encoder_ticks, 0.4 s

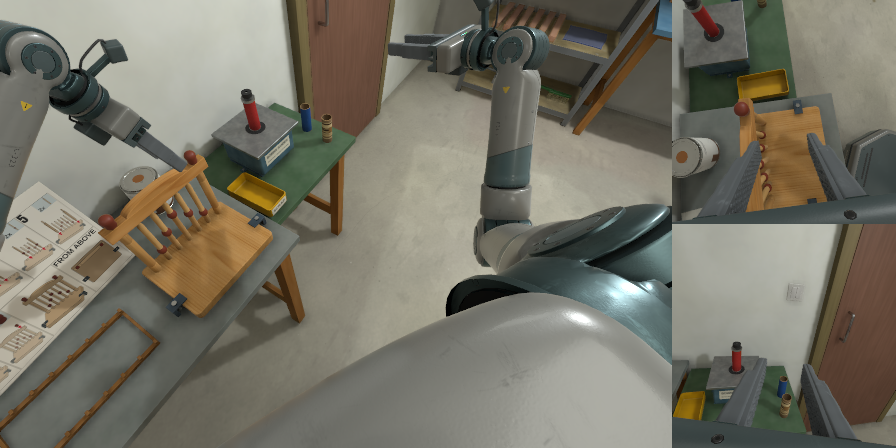R joints 18 32 34 112 -123 77 160, 651 -548 456, 94 16 -30, 17 -99 0, 44. L joints 64 13 -48 88 -118 101 -8, 694 3 359, 15 -31 -94, -90 -43 0, 60. Torso joints 872. Base. Camera 117 -40 806, 48 -30 -83, -53 -85 0
2256,2417,2440,3323,654,2923,3871,44,2781,2199,1507,3044,703,3199,1961,60,872,0,0,2048

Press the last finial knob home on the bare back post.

done
